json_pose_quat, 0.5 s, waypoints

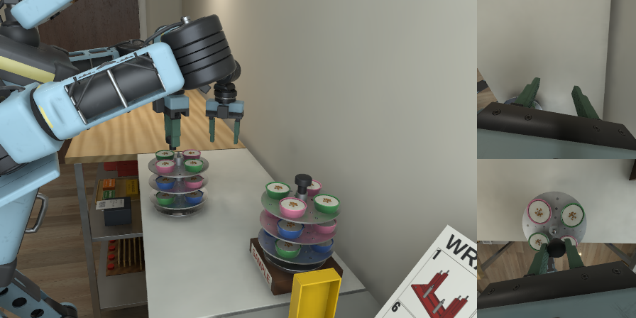R 398 -19 197, 0 0 -100, 6 -100 0, 32. L 600 99 139, 0 -1 -100, 82 -57 0, 63. Camera 139 -879 507, 43 82 -37, 89 -45 5
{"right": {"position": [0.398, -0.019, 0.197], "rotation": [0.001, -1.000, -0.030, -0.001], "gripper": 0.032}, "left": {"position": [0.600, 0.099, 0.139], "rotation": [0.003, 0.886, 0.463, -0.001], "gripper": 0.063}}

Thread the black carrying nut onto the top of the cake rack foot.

{"right": {"position": [0.398, -0.019, 0.198], "rotation": [0.004, -0.999, -0.033, -0.001], "gripper": 0.023}, "left": {"position": [0.600, 0.097, 0.139]}}
